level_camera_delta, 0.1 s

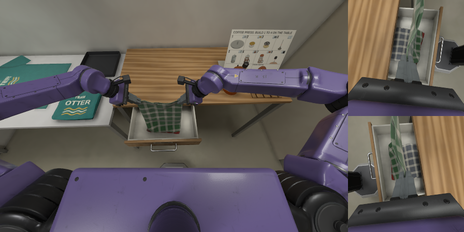R 34 468 330, -51 85 17, -3 -21 98, 3. L -177 461 326, 49 85 19, 3 20 -98, 3. Base. Head 0 62. Camera 1521, 0 88 47, 100 0 0

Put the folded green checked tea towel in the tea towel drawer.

R499516517500500500497 L499516517500500500498 B500500500
